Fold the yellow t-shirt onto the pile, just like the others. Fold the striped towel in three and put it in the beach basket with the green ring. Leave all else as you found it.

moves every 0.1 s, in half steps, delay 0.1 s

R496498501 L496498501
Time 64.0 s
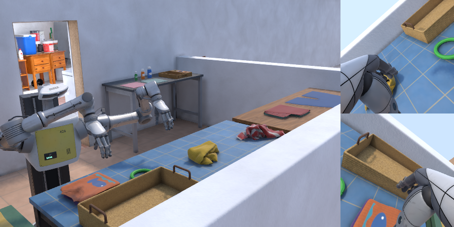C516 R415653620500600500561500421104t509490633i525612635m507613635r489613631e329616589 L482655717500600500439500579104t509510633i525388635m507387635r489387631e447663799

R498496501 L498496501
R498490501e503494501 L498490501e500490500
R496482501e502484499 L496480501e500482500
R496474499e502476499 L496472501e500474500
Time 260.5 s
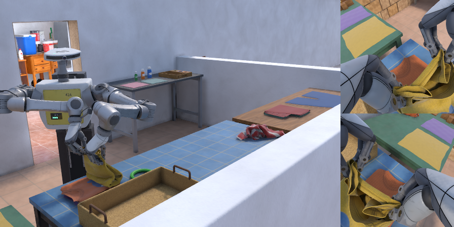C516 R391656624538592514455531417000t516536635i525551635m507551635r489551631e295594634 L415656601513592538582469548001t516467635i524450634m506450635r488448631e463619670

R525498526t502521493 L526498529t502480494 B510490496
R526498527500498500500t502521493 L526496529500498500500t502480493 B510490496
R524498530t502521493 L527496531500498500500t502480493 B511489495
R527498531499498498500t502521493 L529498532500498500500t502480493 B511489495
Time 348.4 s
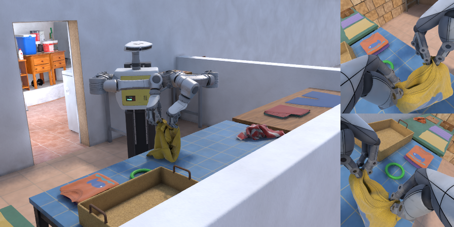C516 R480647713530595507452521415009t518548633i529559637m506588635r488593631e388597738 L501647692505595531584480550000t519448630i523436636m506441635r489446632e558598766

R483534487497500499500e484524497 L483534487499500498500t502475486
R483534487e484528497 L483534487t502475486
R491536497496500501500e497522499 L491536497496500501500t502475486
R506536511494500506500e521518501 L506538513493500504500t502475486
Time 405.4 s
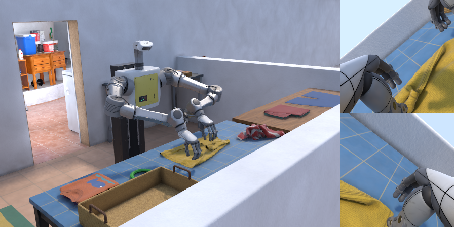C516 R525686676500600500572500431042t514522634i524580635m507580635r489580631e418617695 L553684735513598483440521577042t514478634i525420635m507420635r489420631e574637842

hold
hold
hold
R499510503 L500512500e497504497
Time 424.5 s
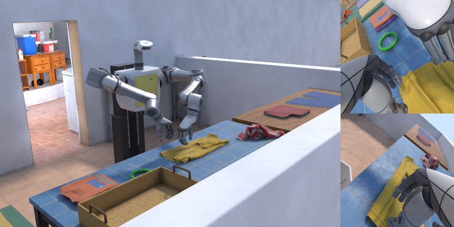C516 R485676715500600501570500572041t514522634i525579635m506580635r489581632e396580698 L517674699515598516568478570042t514478634i525420636m506420635r489420631e539601792

R484552501514500485500 L447558454490500508500e423568464
R490532501508500491500 L466536473e444544476
L487512494
hold
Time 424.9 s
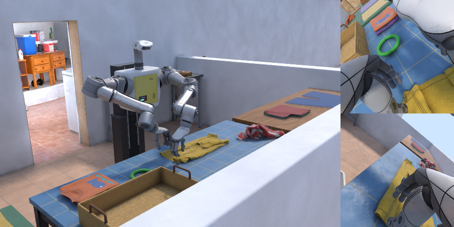C516 R482686715509599510569486571041t514522634i525579635m506580635r489580632e391590697 L506686690510599511569485571042t514478634i525420636m506420635r489420631e526613786

hold
hold
hold
R498498501
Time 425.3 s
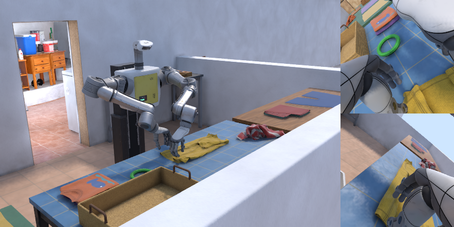C516 R483686716509599510569486571041t514522634i525579635m506580635r489581632e391590697 L506686690510599510569486571042t514478634i525420636m506420635r489420631e525613786

hold
L500496506
hold
hold
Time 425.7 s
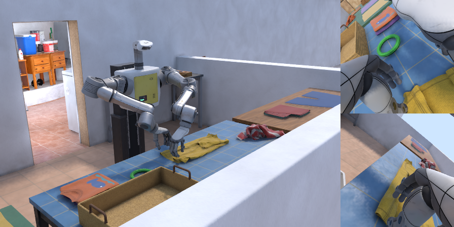C516 R483686715509599510569486571041t514522634i525579635m506580635r489581632e391590697 L506686689510599510569486571042t514478634i525420636m506420635r489420631e526613786

R501510504 L498508507
R499522504 L498520507
R500528506 L500526506
R500528506 L500526506
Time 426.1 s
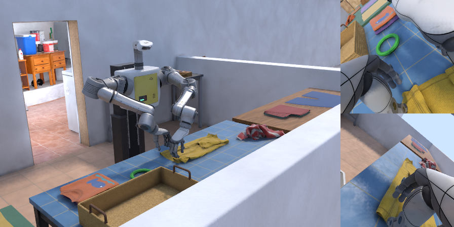C516 R483688716509599510569486571041t514522634i525579635m506580635r489581632e392592696 L506689690510599510569486571042t514478634i525420636m506420635r489420631e525614786

R502526506 L498526507498500501500
R499526504 L498526507
R499526504 L498524507
R501524504 L499522504
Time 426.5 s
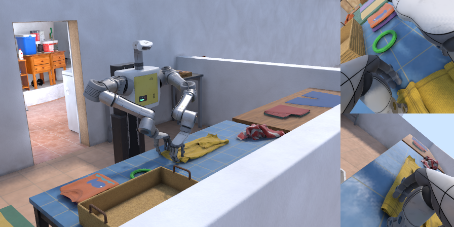C516 R483695716509599510569486571041t514522634i525579635m506580635r489581632e394596695 L506695690509599510569486571042t514478634i525420636m506420635r489420631e524619786

R501514504 L499514504
R499504504
hold
hold
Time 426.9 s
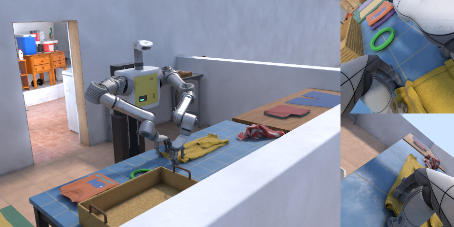C516 R483698716509599510569486571041t514522634i525579635m506580635r489581632e395598695 L506698690509599510569487571042t514478634i525421636m506420635r489420631e523621785

hold
hold
R501500504t500501500i500499500m500499500r500499500 L501498508t500498500i500501500m500501500
Rt501505500i500496500m500495500r500495500 Lt501494500i500505500m500505500r500504500
R502500506i500495500 L502498508
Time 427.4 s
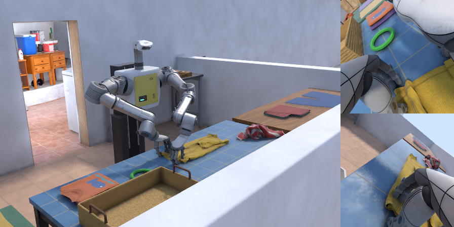C516 R483698716509599510569487571041t514522634i525579635m506579635r489580632e395598695 L506698690509599510569487571041t514477634i525421636m506421635r489420631e523621786

R504500505i500495500m500495500r500495500 L501498508t501495500i500506500m500505500r500504500
Rt501504500i500495500m500495500r500494500 L501498508t501496500i500506500m500505500r500504500
R502498506i500495500m500495500 L502498508t501496500i500506500m500505500r500504500
R502498506t501503500i500495500m500495500r500494500 Lt501496500i500506500m500505500r500504500
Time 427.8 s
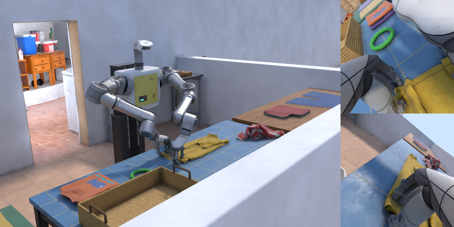C516 R483698717509599510569487571029t515527634i525572635m506572635r489573632e395598695 L506698691509599510569487571027t515471634i525428636m506428635r489425631e524621786

R502500506t501504500i500495500m500495500r500494500 L502496508t501496500i500506500m500505500r500504500
R502498506i500495500m500495500r500494500e510502499 L501496508t501496500i500506500m500505500r500504500
R502498506t501504500i500495500m500495500r500494500e508500499 L502496508t501495500i500506500m500505500r500504500
R504500505t501504500i500494500m500495500r500494500e504506499 L502498508t501495500i500506500m500505500r500504500
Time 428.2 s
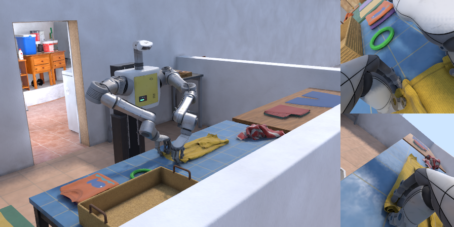C516 R484698717509599510569486571019t515531634i525566636m506566636r489565632e396598695 L507698691509599510569486571016t516467634i525436636m506434635r489431631e526621787

Rt501504500i500494500m501495500r500494500e504506499 Lt501495500i500506500m500505500r500504500
R499498504t501504501i500494500m500495500r500494500 L501498508t501495500i500507500m500505500r500504500
R502498506t501504501i500494500m500494500r500494500 Lt501495500i500507499m500506500r500504500
Rt501505500i500494499m500494499r500494500 L502496508t501495500i500508498m500506500r500504500
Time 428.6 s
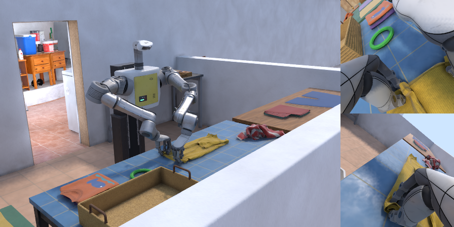C516 R484698718509599510569486571009t516535635i525560636m506560636r489558632e396597695 L508699692510599510569486571004t517462635i525442637m506440636r489435631e527621787

Rt501507499i500493499m500494499r500494499 Lt501494499m500506499r500504500
R501500504t501507500i500494499m500494500 L502498508t501493499m500506499r500504500
Rt501507500m500494500 Lt501490497i498505498m500503498r500506500
R501500504t501510497i498495498m500497498 Lt503475491i496513495m499507496r500508500
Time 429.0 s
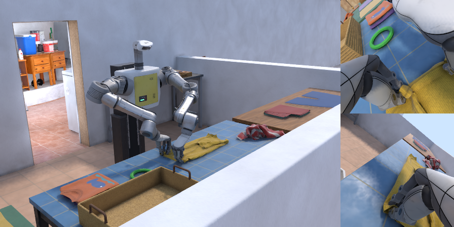C516 R485698718509599510569486571002t516537636i526554636m507556637r489551631e397597695 L508698692509599510569486571000t516461636i526445636m507444636r489440631e528620787

Rt503527490i495486494m499491495 Lt505462482i494521490m499511493r500507500
Rt505540481i493479490m499487493 Lt505460479i493523488m499513493
Rt506543479i493476488m499485493 Lt505460480i493523489
Rt506543479 Lt505461480
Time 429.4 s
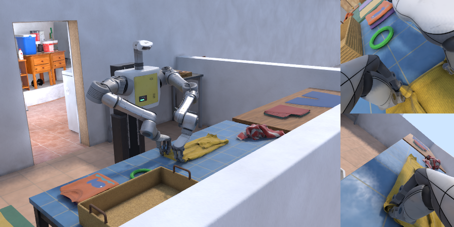C516 R485698718509599510569486571000t517539635i525554636m509555636r489551631e397597695 L508699692509599510569486571000t517458635i525445636m507444636r489448631e528621787

Rt506543479 Lt505462480
Rt506542479i492478489 L500498506t505461480
Rt506542479r500501501 Lt505461480
Rt506542479 L502498506t505461480
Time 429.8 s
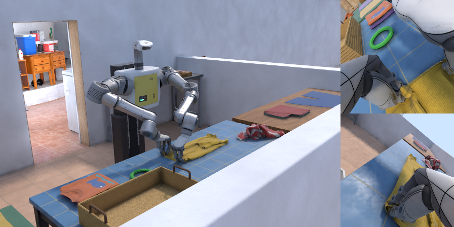C516 R485698718509599510569486571000t517540635i526552635m503553636r489550630e397597695 L508699692509599510569486571000t517458635i526445636m507444636r489448631e528620788

R499500503t506542478 Lt505461480
Rt506542478 Lt505461480
Rt506542478 Lt505461480
Rt506542479 Lt505461480
Rt506542479 Lt505461480
R501492504498500501500t506542479 L500490506498498501500t505461480
R502478506495500504500t506542478 L502476508495498504500t505461480e519482506
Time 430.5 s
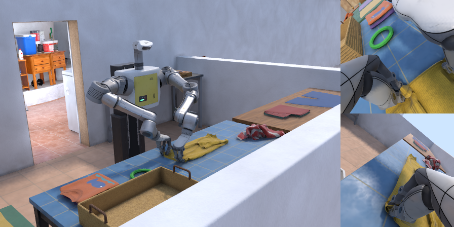C516 R485698718509599510569486571000t517540635i526552635m502553636r489550631e397597695 L508699693509599510569486571000t517458635i526445636m507444636r489448631e528620788

R504468507494500506500t506542479 L506464511494500506500t505461480
R505462509494500506500t506542479 L506460513494500506500t505461480
R505462509494500506500t506541479e514460506 L506462511494500506500t505461480
R505464509494500506500t506541479 L504464507492500507500t505461480
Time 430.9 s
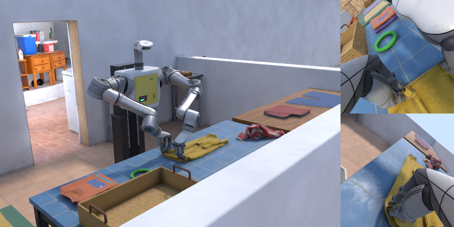C516 R486693719506600506569491572000t517540635i526552635m503553636r489549631e398591695 L509693694506600506569491572000t517458635i526445636m507444636r489448631e535615791

R505464509492500507500t506541479 L505464509492500507500t505461480
R505464509492500507500t506541479 L505464509494500506500t505461480
R502472508496500506500t506541479 L505470509496500506500t505461480
R499486504497500503500t506541479 Lt505461480
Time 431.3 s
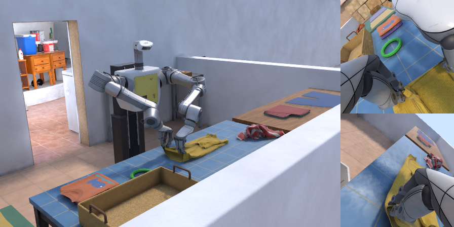C516 R486685720501600501570498572000t517540635i526552635m503553636r489549631e401582697 L510685694502600501569498572000t517458635i526445636m507444636r489448631e542612794

Rt506541479 L499496504t505461480
R501498502t506541479 Lt505461480
Rt506541479 Lt505461480
Rt506541479 Lt505461480
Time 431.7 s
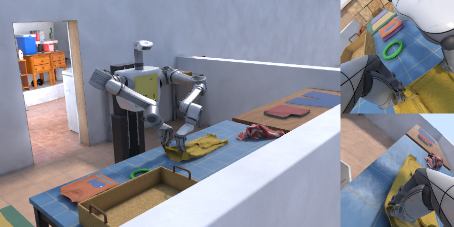C516 R486684720500600500570500572000t517540635i526552635m503553636r489549631e402580698 L510684695500600500569500572000t517458635i526445636m507444636r489448631e543611795

Rt506541479 Lt505461480
R500498506t506541479 Lt505461480
Rt506541479 Lt505461480
Rt506541479 Lt505461480
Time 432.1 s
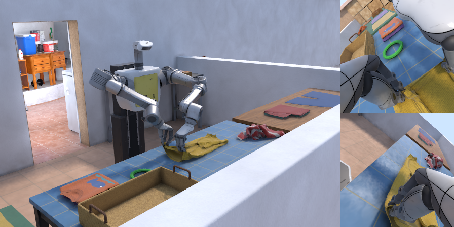C516 R487684720500600500570500572000t517540635i526552635m503553636r489549631e402580698 L510684695500600500569500572000t517458635i526445636m507444636r489448631e543611795

Rt506541479 Lt505461480
Rt506541479 Lt505461480
Rt506541479 Lt505461480
Rt506541479 Lt505461480
R506488506498500501500t506541479 L505488509498500501500t505461480
R516470518496500506500t506541479e532468508 L516472518493500504500t505461480
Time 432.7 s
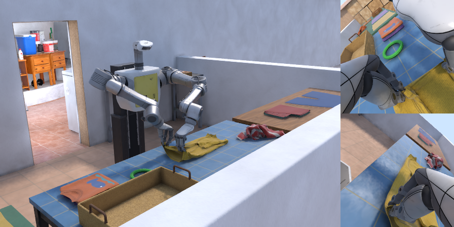C516 R487684720500600500570500572000t517540635i526552635m503553636r489549631e402580698 L510684695500600500569500572000t517458635i526445636m507444636r489448631e543611795

R526458529492500509500t506541479e547450514 L526456527490500509500t505461480
R532452534489500510500t506541479 L531452532489500512500t505461480
R531452530489500510500t506541479 L529452531490502509500t505461480
R528452529490500509500t506541479 L526454527490502509500t505461480e536490534
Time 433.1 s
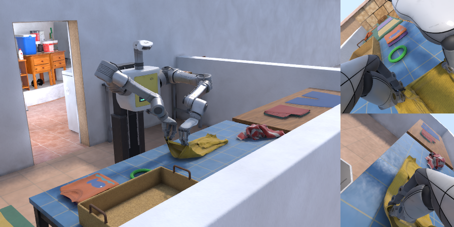C516 R492675725494600494569509571000t517540635i526552635m503552636r489549631e410570701 L516675699494600493569509572000t517458635i526445636m507444636r489448631e552608802

R528456529492502507500t506541479 L526456529492500509500t505461480
R532462534494500506500t506541479 L532462534494500508500t505461480
R536466539494500506500t506541479e552468525 L538466538494500506500t505461480
R538468538494500506500t506541479e555470526 L538468540496500506500t505461480
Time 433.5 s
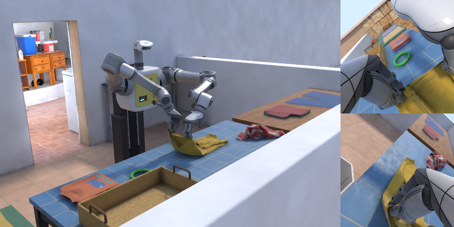C516 R498667731488599488569517571000t517540635i526552635m503552636r489549631e418561706 L522667705488599487569517571000t517458635i526445636m507444636r489448631e561605811

R538468538495500504500t506541479e548474524 L536468541496500506500t505461480
R536468539495500504500t506541479e545478523 L535468537496500506500t505461480
R536472539495500504500t506541479e548482526 L536472539495500504500t505461480
R539478542495500504500t506541479e553486527 L539478542495500504500t505461480
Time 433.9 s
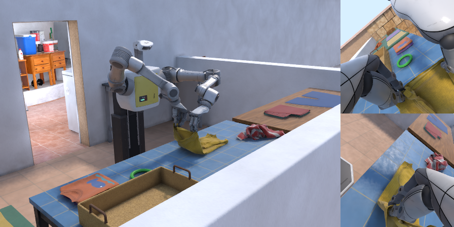C516 R507660739485598484568522570000t517540635i526553635m503552636r489549631e429554712 L530660713485597484568523570000t517458635i526445636m507444636r489448631e569604822

R541482543495500504500t506541479e558488530 L541482543496500506500t505461480
R543484543495500504500t506541479e559490531 L544484545497500505500t505461480
R543486543495500504500t506541479e557494532 L543486543497500505500t505461480
R541486543495500504500t506541479e557498532 L541486543496500506500t505461480
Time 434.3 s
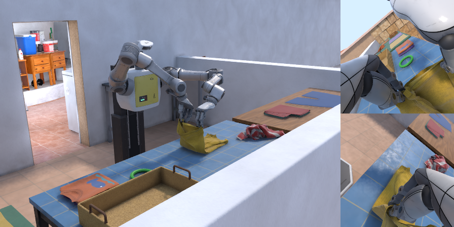C516 R516657747481596481567527569000t517540635i526553635m503552636r489549631e440550719 L539657722482596480567527569000t517458635i526445636m507444636r489448631e575605832

R541488543495500504500t506541479e555500533 L541488543496502506500t505461480
R541496543495500504500t506541479e557504534 L541496543495502504500t505461480
R541502543497500503500t506541479e559508533 L541502543495500504500t505461480
R541504541497500503500t506541479 L541504541496500506500t505461480
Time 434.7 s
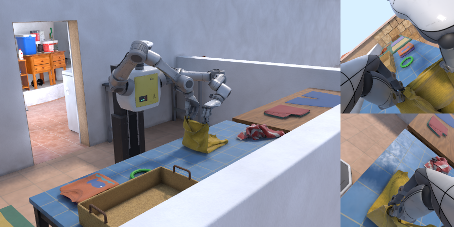C516 R525655756478595477566532568000t517540635i526553635m503552636r489549631e451548727 L548655731478595476566532568000t517458635i526445636m507444636r489448631e579608843

R541504541495500504500t506541479 L539504542497500505500t505461480
R541504541495500504500t506541479 L539504542497500505500t505461480
R538506540495500504500t506541479e554518537 L539506542495500504500t505461480
R536514539495500504500t506541479e553520540 L538514538495500504500t505461480
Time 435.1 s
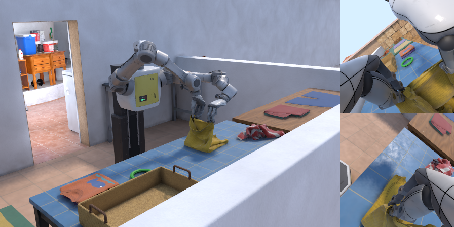C516 R535656765475593474565536567000t517541635i526553635m503552635r489549631e463550735 L557656740474593474565537567000t517458635i526445636m507444636r489448631e582612853

R533520538495500504500t506541479e552526538 L535520537496500506500t505461480
R533522536495500504500t506541479e549530535 L533522536496500506500t505461480
R534522533495500504500t506541479e547532533 L532522534495500504500t505461480e501522523
R532522534495500504500t506541479e547534535 L533522536497500503500t505461480
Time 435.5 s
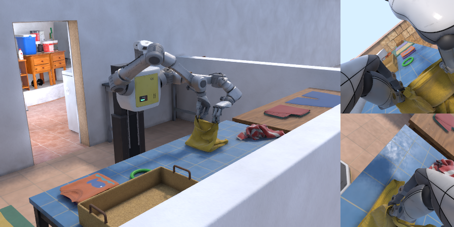C516 R543661773471591471564541565000t517541635i526553635m503552635r489549631e473554743 L565661747471591470563542565000t517458635i526445636m507444636r489448631e583618861

R529524532495500504500t506541479e545536534 L531524532497500505500t505461480
R526530529t506541479e541538531 L526530529496500506500t505461480
R523534526496500501500t506541479 L523536524495500504500t505461480
R522536522495500504500t506541479 L522536522495500504500t505461480
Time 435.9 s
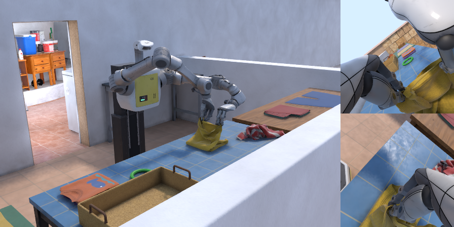C516 R549667779468589468562545564000t517541635i526553635m503552635r489549631e482560751 L572667754468589467561546564000t517458635i526445636m507444636r489448631e583622867

R522536522495500504500t506541479 L520536523496500506500t505461480
R521536525495500504500t505541479 L521536525t505461480
R518536522495500504500t505541479 L518536522497500503500t505461480
R511534513494498502500t505541479 L511534513495500504500t505461480
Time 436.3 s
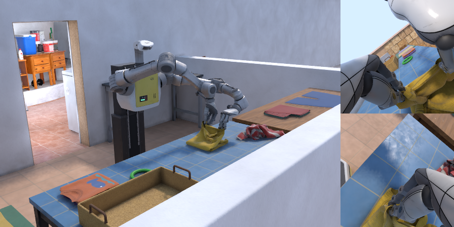C516 R555675784465587465561550562000t517541635i526553635m503552635r489549631e490569757 L578675759465587464560550562000t517458635i526445636m507444636r489448631e582629870

R504532507496498501500t505541479e522534522 L504534507497500503500t505461480
R504532505497500503500t505541479 L504532505497500503500t505461480
R504532507497500503500t505540479 L504532507497500503500t505461480e494522487
R502534508496500501500t505540479 L504534507497500503500t505461480
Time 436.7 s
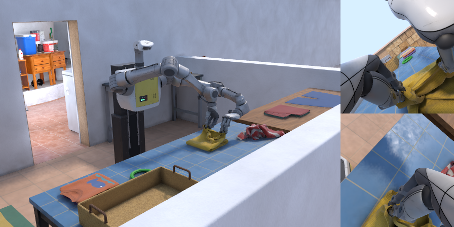C516 R557683786462584462559554561000t517541635i526553635m503552635r489549631e494575762 L579683761462584461558554561000t517458635i526445636m507444636r489448631e580635870

R502534508496500501500t505541479e516548503 L504532507497500503500t505461480
R504532507497500503500t505540479e514556498 L502532508497500503500t505461480
R502526506497500503500t505540479e511546503 L502526506496500501500t505461480
R499512503t505540479 L499512503t505461480
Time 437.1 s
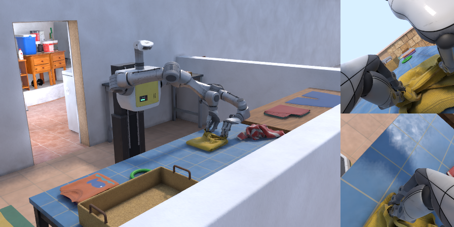C516 R558690787460583460558556559000t517541635i526553635m503552635r489549631e497584763 L581690762460582459557557559000t517458635i526445636m507444636r489448631e579640869

Rt505540479 Lt505461480
Rt505540479 Lt505461480
Rt505540479 Lt505461480
Rt505540479 Lt505461480
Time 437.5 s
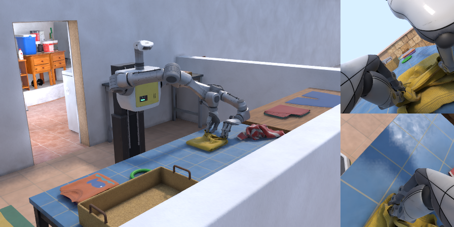C516 R558691787460582459558557559000t517541635i526553635m503552635r489549631e497586764 L581691762460582459557557559000t517458635i526445636m507444636r489448631e578641869

R497500499t505540479 Lt505461480
R495500497t505540479 L497498497t505461480
R494498496t505540479 L496498495t505461480
Rt505540479 Lt505461480
Rt505540479 Lt505461480
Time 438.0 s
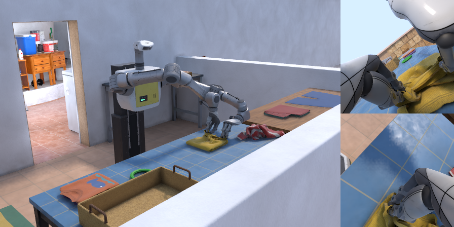C516 R558691787460582459558557559000t517541635i526553635m503552635r489549631e497586763 L581691762460582459557557559000t517458635i526445636m507444636r489448631e578642868

Rt505540479 L496498501t505461480
Rt505540479 Lt505461480
Rt505540479 Lt505461480
Rt505540479 Lt505461480
Rt505540479 Lt505461480
Rt505540479 Lt505461480
Rt505540479 Lt505461480
R499500503t505540479 L501500504t505461480
R502502506t505540479 L505502509t505461480
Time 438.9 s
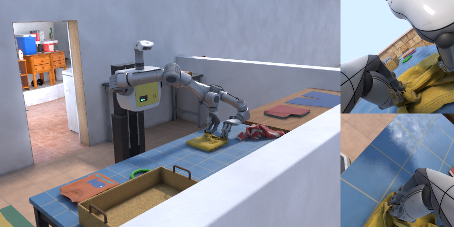C516 R558691787460582459558557559000t517541635i526553635m503552635r489549631e497586763 L581691762460582459557557559000t517458635i526445636m507444636r489448631e578642868

R502504508t505540479 L508502510t505461480
R502502508t505540479 L508502510t505461480
R501500504t505540479 Lt505461480
Rt505540479 Lt505461480
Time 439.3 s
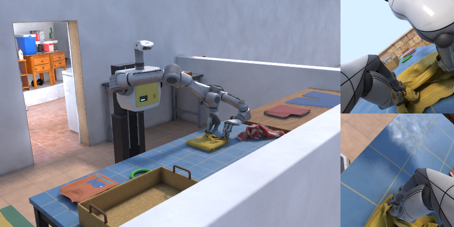C516 R559692788460582459557557559000t517541635i526553635m503552635r489549631e498587764 L583692764460582459557557559000t517458635i526445636m507444636r489448631e578642869

Rt505540479 Lt505461480
Rt505540479 Lt505461480
Rt505540479 Lt505462480
Rt504531485i495485493m503493495r500505501 Lt503471486i495516493m499508496r500496501
R498498501t501510495i499503500m503506499r500513501e501514496 L499498503t500491495i498500498m500496498r500488501
Rt499493499i500513500m503516500r500515501e503516495 Lt499508499i499490500m500488500r500485500
